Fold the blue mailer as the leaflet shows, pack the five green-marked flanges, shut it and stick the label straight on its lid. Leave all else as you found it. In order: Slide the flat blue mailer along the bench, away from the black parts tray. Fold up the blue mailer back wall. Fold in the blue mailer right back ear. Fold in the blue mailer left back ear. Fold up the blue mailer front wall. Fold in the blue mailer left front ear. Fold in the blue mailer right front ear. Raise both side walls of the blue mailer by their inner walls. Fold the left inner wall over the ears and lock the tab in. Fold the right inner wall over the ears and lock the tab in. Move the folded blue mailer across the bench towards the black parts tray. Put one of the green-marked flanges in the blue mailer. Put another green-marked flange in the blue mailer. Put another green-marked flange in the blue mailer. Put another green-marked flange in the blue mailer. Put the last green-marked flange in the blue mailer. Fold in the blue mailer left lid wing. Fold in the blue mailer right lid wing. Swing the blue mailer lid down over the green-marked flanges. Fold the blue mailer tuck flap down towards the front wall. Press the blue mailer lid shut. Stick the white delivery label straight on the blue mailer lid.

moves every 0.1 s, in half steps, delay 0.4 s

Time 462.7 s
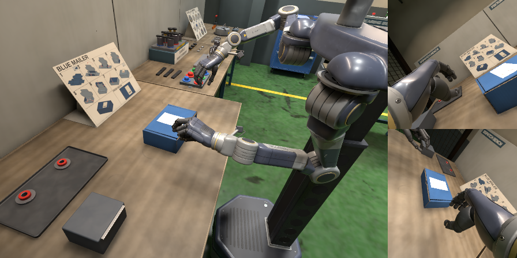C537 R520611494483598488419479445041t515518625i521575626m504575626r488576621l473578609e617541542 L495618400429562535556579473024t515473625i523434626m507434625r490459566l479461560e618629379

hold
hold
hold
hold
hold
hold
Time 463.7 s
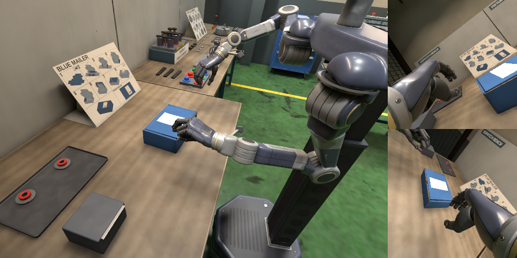C537 R520611493483598488419479445041t515518625i521575626m504575626r488576621l473578609e617541542 L495618400429562535556579473024t515473625i523434626m507434625r490459566l479461560e618629379

done
